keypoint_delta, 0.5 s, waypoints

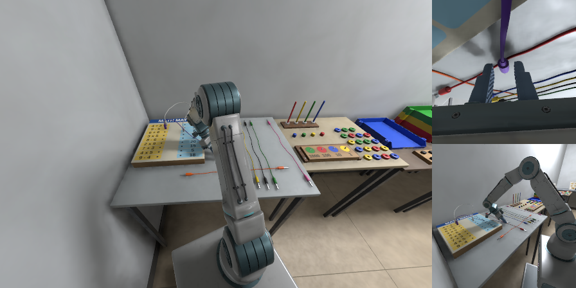R 17 562 529, 52 80 -29, 50 0 87, 26. Base. Head -23 43. Camera 587, 0 68 73, 100 0 0

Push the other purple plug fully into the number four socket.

R499502499514501524488501480 B500500500
